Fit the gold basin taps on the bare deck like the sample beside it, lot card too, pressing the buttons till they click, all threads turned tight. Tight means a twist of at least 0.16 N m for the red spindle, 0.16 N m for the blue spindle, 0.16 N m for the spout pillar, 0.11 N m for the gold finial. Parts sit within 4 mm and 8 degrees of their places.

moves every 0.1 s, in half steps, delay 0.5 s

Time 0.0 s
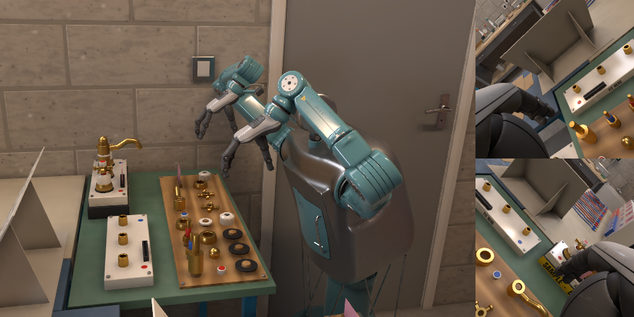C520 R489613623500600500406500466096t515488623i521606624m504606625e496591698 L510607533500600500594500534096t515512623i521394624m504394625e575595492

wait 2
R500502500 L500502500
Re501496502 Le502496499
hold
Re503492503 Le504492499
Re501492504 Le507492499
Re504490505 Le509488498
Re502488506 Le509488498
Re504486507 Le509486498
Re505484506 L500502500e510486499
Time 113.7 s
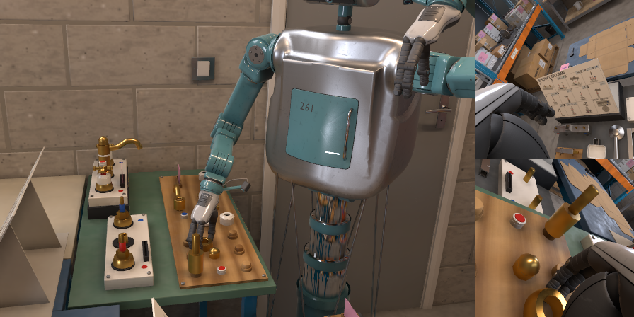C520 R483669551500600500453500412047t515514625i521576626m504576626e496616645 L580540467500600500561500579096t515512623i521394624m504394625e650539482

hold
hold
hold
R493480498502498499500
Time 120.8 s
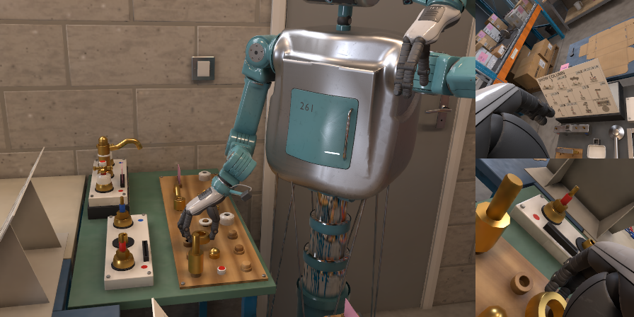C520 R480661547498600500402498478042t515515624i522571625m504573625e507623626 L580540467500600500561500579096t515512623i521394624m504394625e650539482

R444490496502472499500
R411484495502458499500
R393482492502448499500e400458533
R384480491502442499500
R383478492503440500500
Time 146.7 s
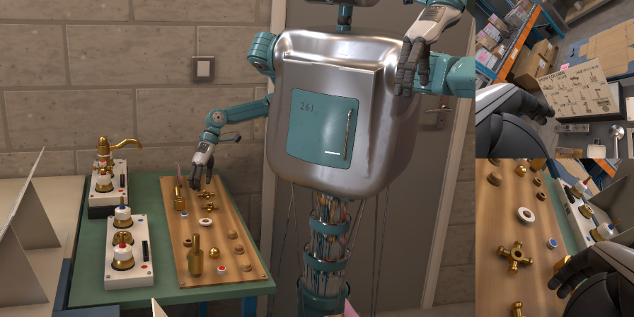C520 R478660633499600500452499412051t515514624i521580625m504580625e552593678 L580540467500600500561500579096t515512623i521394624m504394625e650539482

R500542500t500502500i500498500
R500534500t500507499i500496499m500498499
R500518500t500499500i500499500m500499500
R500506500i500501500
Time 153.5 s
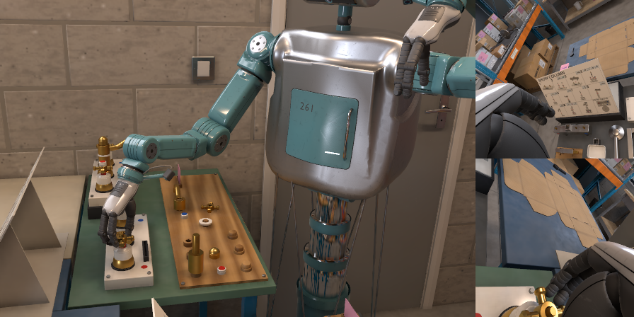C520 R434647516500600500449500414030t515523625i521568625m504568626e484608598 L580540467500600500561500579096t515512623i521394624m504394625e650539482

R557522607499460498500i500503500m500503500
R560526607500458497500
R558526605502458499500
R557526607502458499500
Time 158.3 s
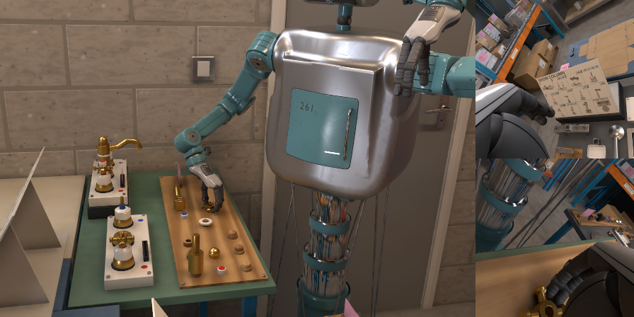C520 R485669610500600500567500426028t515525624i521567625m505568626e506597679 L580540467500600500561500579096t515512623i521394624m504394625e650539482

R399454434500562500500e467530452
R399454434500562500500e461526449
R399454434500562500500e456522443
R399454434500562500500
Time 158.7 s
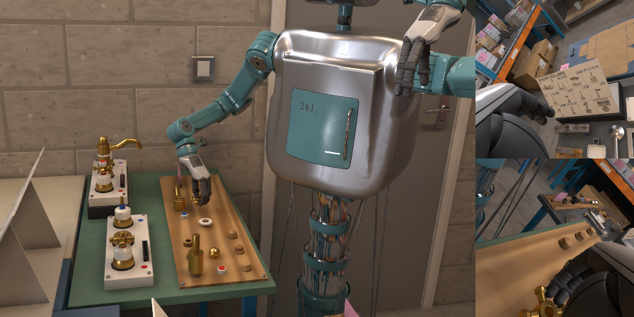C520 R474659603500600500548500413028t515525624i520567625m505568626e503597678 L580540467500600500561500579096t515512623i521394624m504394625e650539482

R399454434500562503500
R400454435500562503500
R412460441498554501500
R431470454498542501500
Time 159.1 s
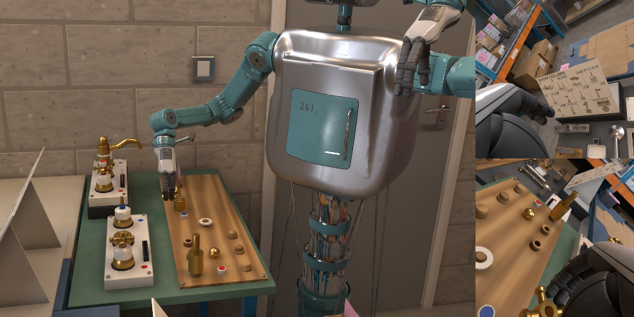C520 R452649589501600501505500400028t515525624i520567625m505568626e495603668 L580540467500600500561500579096t515512623i521394624m504394625e650539482

R458482473501528502500
R482492489
hold
hold
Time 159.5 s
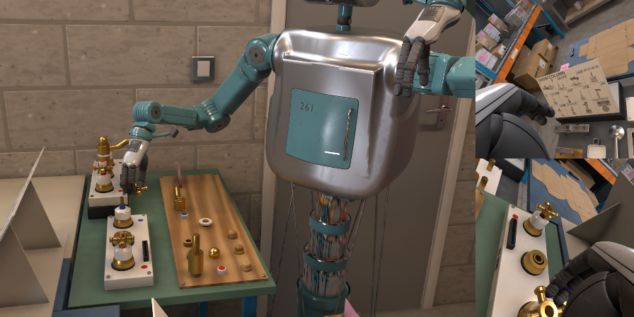C520 R431640575501600500461500408028t515525624i520567625m505568626e484606653 L580540467500600500561500579096t515512623i521394624m504394625e650539482

hold
hold
R501514502498496501500
R500528503498492501500
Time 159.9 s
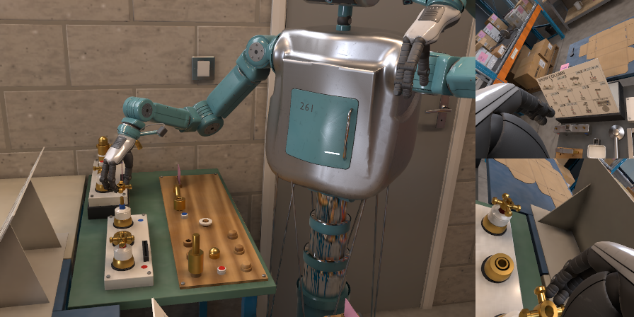C520 R423636570500600501446501416028t515525624i520567625m505568626e479606644 L580540467500600500561500579096t515512623i521394624m504394625e650539482

R500530503
R500522500500496500500
R502520499
R502522499
R500524500
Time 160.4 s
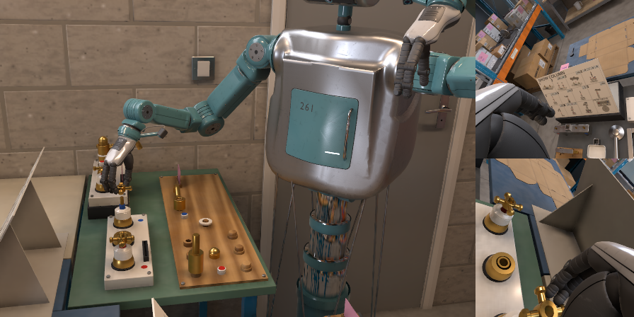C520 R423638570500600500447500415028t515525624i520567625m505568626e479607644 L580540467500600500561500579096t515512623i521394624m504394625e650539482

R500524500
R500516500
hold
hold
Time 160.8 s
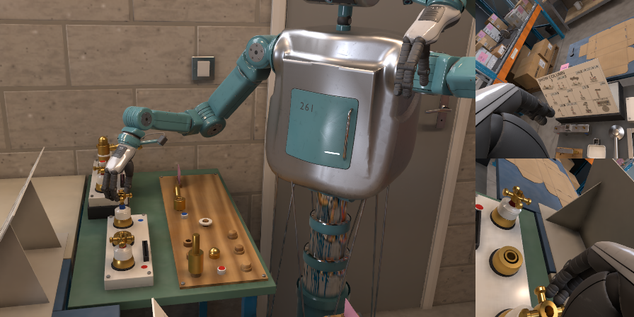C520 R423644570500600500450500413028t515525624i520567625m505568626e481607644 L580540467500600500561500579096t515512623i521394624m504394625e650539482

R500502500t500508498i500497499m500496498
R500502500500498497500t500503500i500499500m500499500
Rt500499500i500501500m500501500
R500496500500502500500t500499500i500501500m500502500
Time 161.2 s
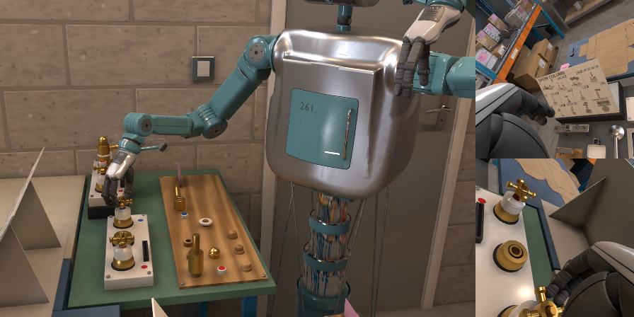C520 R423648570499600500450500414028t515525624i520567625m505568626e482608644 L580540467500600500561500579096t515512623i521394624m504394625e650539482

R500472500t500498500i500502500m500502500e499500498
R507450496500498500500t500498500i500503500m500502500e493496498
R543458482500488500500t500495500i500506500m500506500
R581482465500480500500t500495500i500506500
R604502453500474500500i501505500
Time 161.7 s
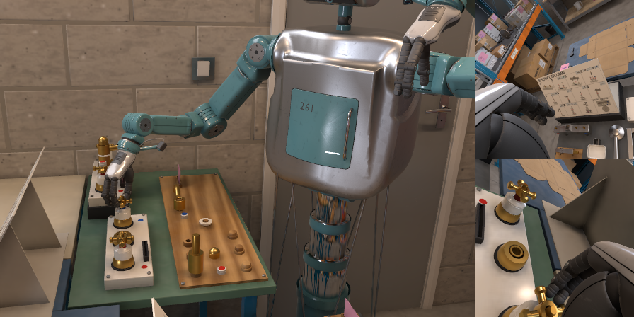C520 R423648570501600500450500413029t515524625i520568625m505569626e481608644 L580540467500600500561500579096t515512623i521394624m504394625e650539482

R609512446500472500500
R609516443500470500500
R608516439500470500500m499500500
R604514434499470498500
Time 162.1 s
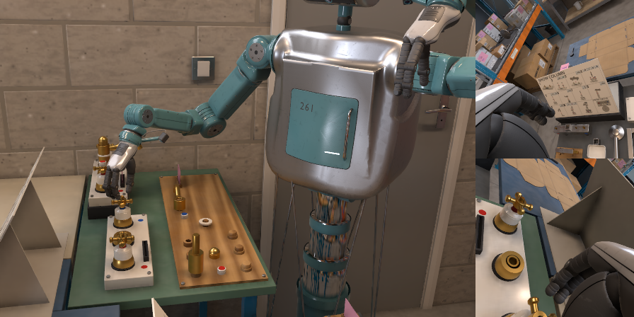C520 R427640569500600500453500412035t515521625i520571625m505572626e481608644 L580540467500600500561500579096t515512623i521394624m504394625e650539482

R602514431500470497500e519522452
R599514428502470499500e522520442
R597514422500470500500
R594516419499470498500
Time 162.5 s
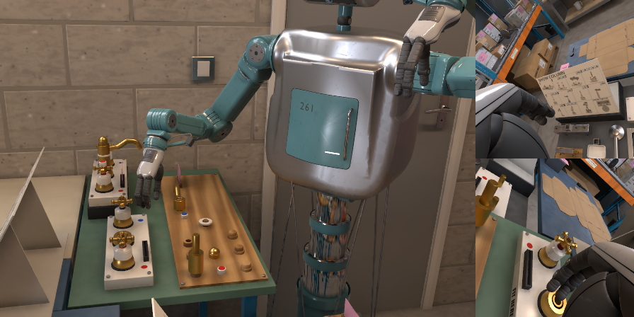C520 R449642558500600500471500404043t515518624i521576625m505576626e486612643 L580540467500600500561500579096t515512623i521394624m504394625e650539482

R590518418499470498500
R581532423499474498500
R569548433500478500500
R543556458500486500500
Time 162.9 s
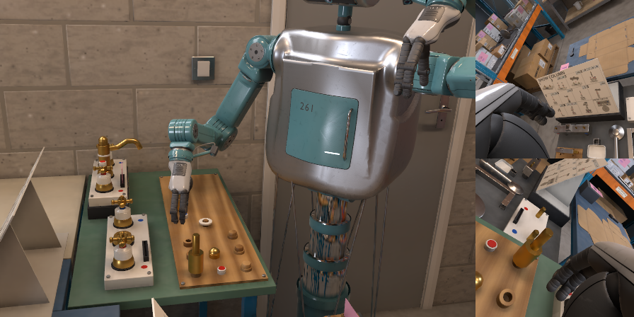C520 R471645543500600501493501400044t515518624i521576625m504576626e491616633 L580540467500600500561500579096t515512623i521394624m504394625e650539482

R517554483497494500500
R503536497
hold
R498500501500500500500
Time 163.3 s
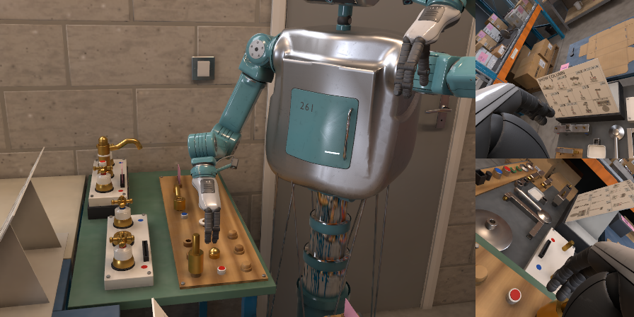C520 R491650526500600501515501401044t515518624i521576625m504576626e494618618 L580540467500600500561500579096t515512623i521394624m504394625e650539482

R498500501
R497504500t500503500i500498501m500497500
R497520500t500505500i500496501m500494500
R500536500t500505500i500495500
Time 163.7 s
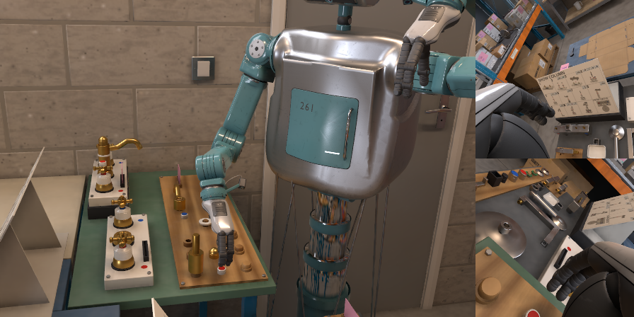C520 R497660520500600500521500402044t515518624i521576625m504576626e498619614 L579540467500600500561500579096t515512623i521394624m504394625e650539482

R500540500t500502500i500498500m500499500
R500534500t500506499i500495499m500498499
R500520500t500501500i500498500m500499500
Rt500504499i500496499m500497499
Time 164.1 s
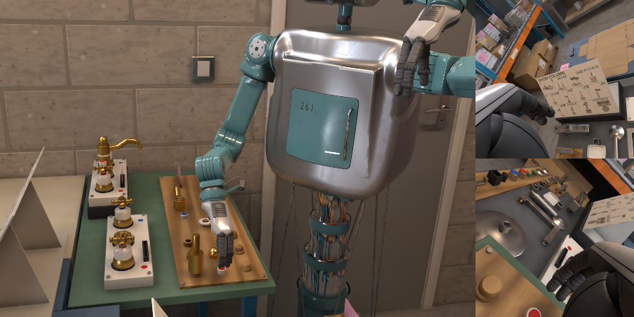C520 R496661520500600500521500402041t515519625i521575626m504575626e498619614 L580540467500600500561500579096t515512623i521394624m504394625e650539482

Rt500499500i500501500m501500500
Ri500501500
Rt500501500i500499500m500498500
Rt500504500i500496500m500496500
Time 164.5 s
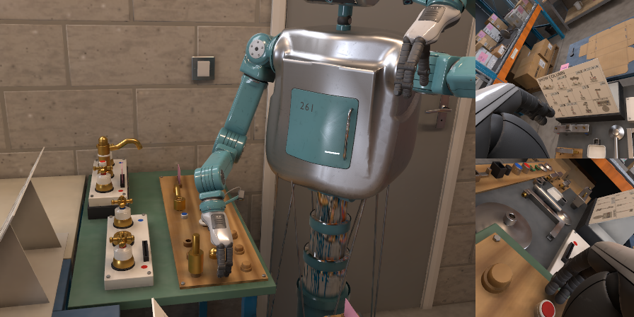C520 R496669520500600500521500402031t515524624i521570625m504571625e499619614 L580540467500600500561500579096t515512623i521394624m504394625e650539482

hold
Ri500496500m500496500
Rt500503500i500496500m500496500
Ri500496500m500496500
Rt500503500i500496500m500496500
Rt500501500i500496500m500496500
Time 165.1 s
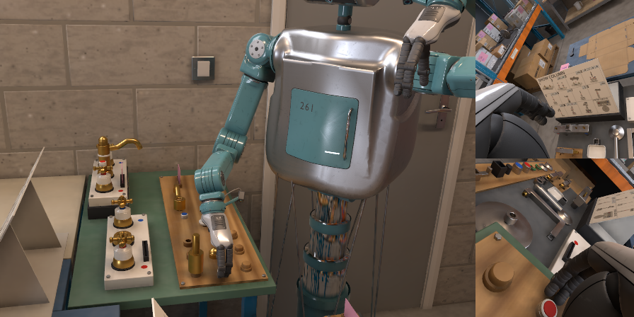C520 R496669520500600500521500402027t515526624i521568625m504568625e499619614 L580540467500600500561500579096t515512623i521394624m504394625e650539482

Rt500498500i500501500m500495500
Rt500503499i500498499m500500499
Rt501509498i499496498m500500499
Rt501511497i499494498
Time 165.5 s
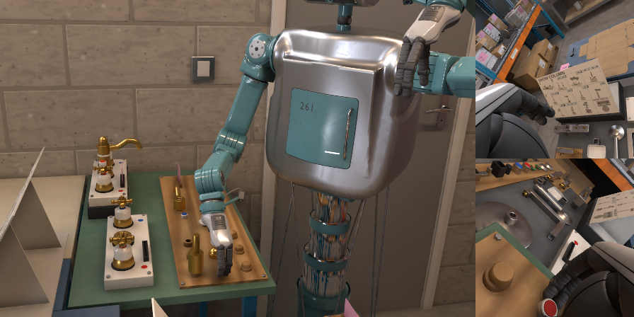C520 R496669520500600500521500402019t515529624i521563625m504563625e499619614 L580540467500600500561500579096t515512623i521394624m504394625e650539482

Rt500508498i500496499
Ri500495499m500498499
Rm500497499
hold
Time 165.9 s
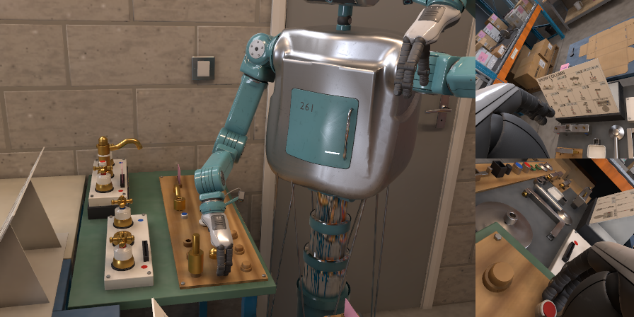C520 R496669520500600500521500402018t515528624i521562625m504560625e499619614 L580540467500600500561500579096t515512623i521394624m504394625e650539482

hold
R500474500
R500444500
R500422500e493498495
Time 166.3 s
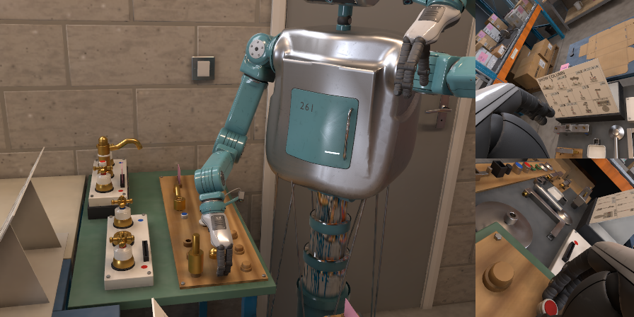C520 R496669520500600500521500402016t515531624i521562625m504562625e499619614 L580540467500600500561500579096t515512623i521394624m504394625e650539482

R497412500
R485406492500502500500
R464408483500504500500t501509498i499493498m500497499
R438424471502506499500t501510498
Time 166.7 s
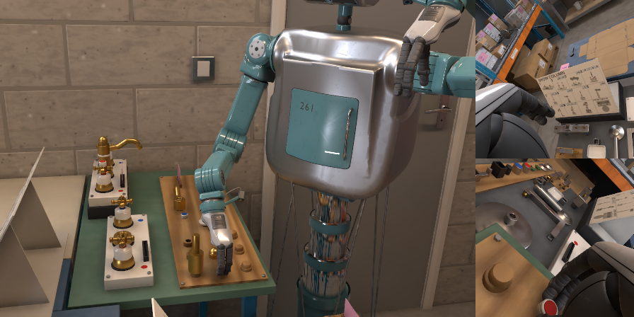C520 R496667520500600500521500402015t515531624i521561625m504561625e499619614 L580540467500600500561500579096t515512623i521394624m504394625e650539482

R416438464502506499500i500492498m500496499
R402448465500508500500t500508498i500494498m500497499
R393452473500508500500
R389458484500508500500t501510498i499493498
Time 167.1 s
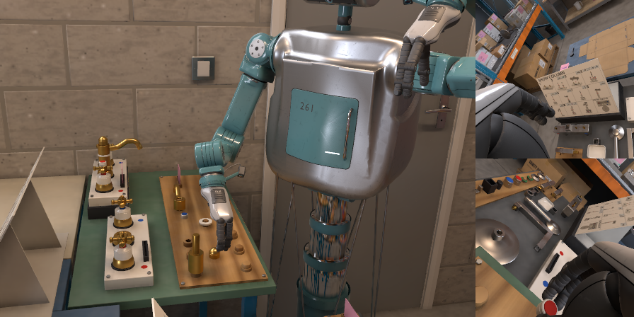C520 R495649520500600500521500402015t515531624i521561625m504561625e495618612 L580540467500600500561500579096t515512623i521394624m504394625e650539482

R387466497498510501500t501511497m501496499
R386474511498510501500t501512497i499492498
R385484522500510500500i500492497
R394508530501510502500m500496498
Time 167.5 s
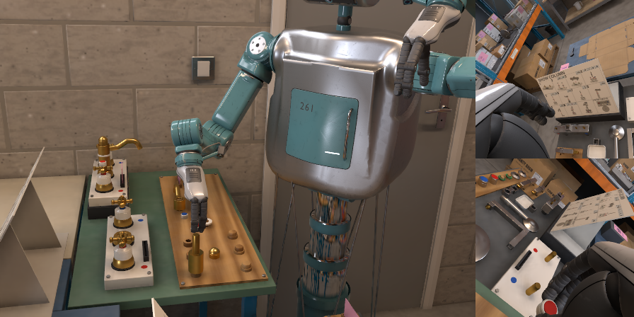C520 R478635513500600500516500401015t515531624i521561625m504561625e486610602 L580540467500600500561500579096t515512623i521394624m504394625e650539482

R410532530500508503500
R446546520
R478548508
R497534503
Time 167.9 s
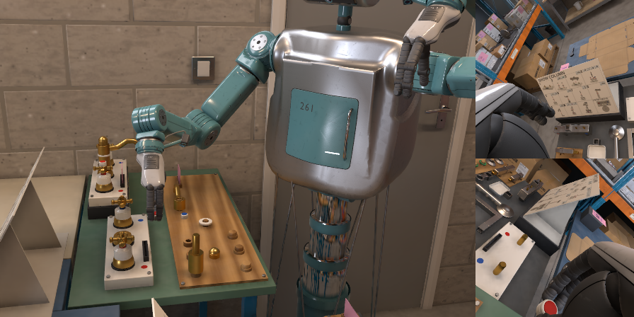C520 R454627512501600500509500400015t515531624i521561625m504561625e476601598 L580540467500600500561500579096t515512623i521394624m504394625e650539482

Rt501508498i499495499m500497499
hold
R502500499
R502502499
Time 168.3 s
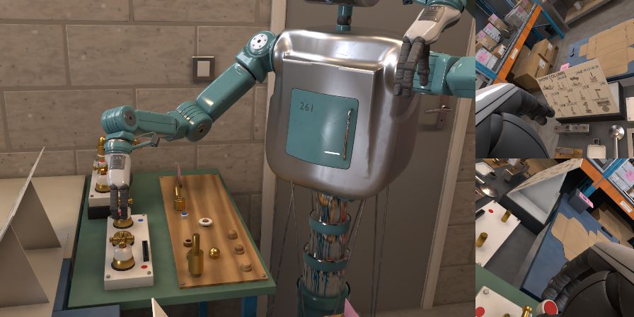C520 R436632518500600500504500400015t515531624i522560625m504561625e471597600 L579540467500600500561500579096t515512623i521394624m504394625e650539482

R502514499
R502524499
R500526500
R500522500
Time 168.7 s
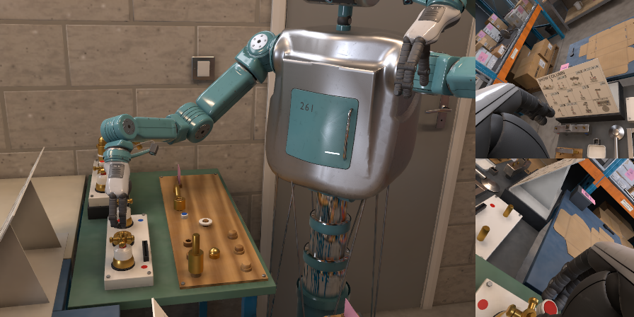C520 R435636518500600500504500400015t515531624i521561625m504561625e471598600 L580540467500600500561500579096t515512623i521394624m504394625e650539482

R500518500
R500514500
R500508500
hold
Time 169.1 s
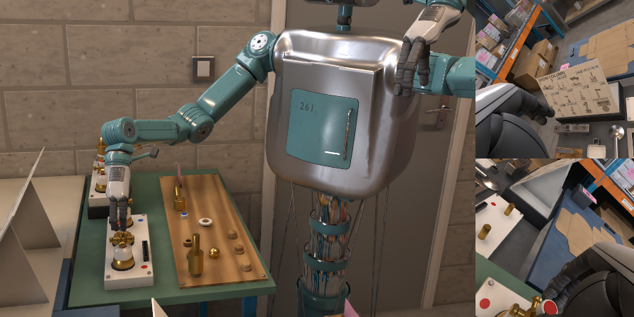C520 R436639518500600500504500400015t515531624i521561626m504561625e472599600 L580540467500600500561500579096t515512623i521394624m504394625e650539482

hold
Rt500504499i500497499m500499499
R500502500502498499500t501500500i500499500m500499500
Rt500499500i500501500m500501500
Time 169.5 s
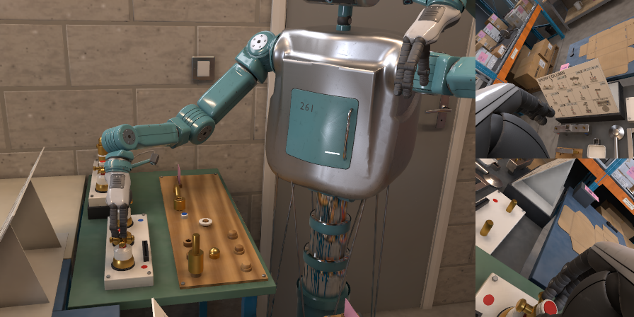C520 R436643518500600500504500400015t515531624i521561626m504561625e473599599 L580540467500600500561500579096t515512623i521394624m504394625e650539482

R500498500500502500500t500499500i500502500m500502500
R501490502t500498500i500503500m500503500
R500480500t500497500i500503500m500503500
R500474500t500496500i500505500m500505500
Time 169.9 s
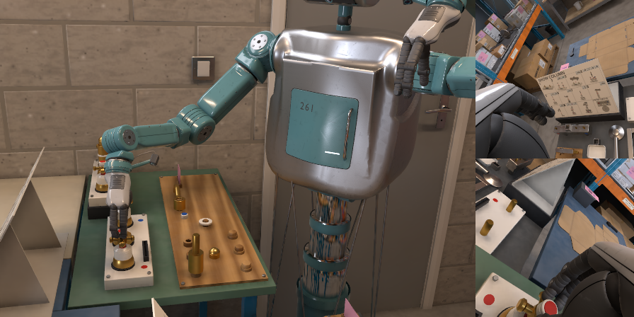C520 R436643518500600500504500400016t515530624i521561625m504561625e473599599 L580540467500600500561500579096t515512623i521394624m504394625e650539482

R500476500t500498500
R500486500
hold
hold
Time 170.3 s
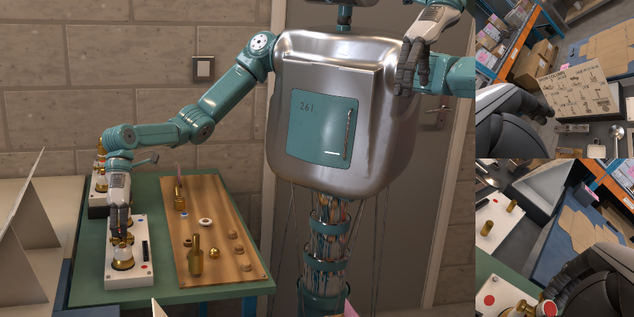C520 R436642518500600500504500400020t515528625i521564626m504563625e473599600 L580540467500600500561500579096t515512623i521394624m504394625e650539482

R500500500
Rt500504500i500496500m500497500
Rt500506500i500494500m500495500
Rt500506500i500494500
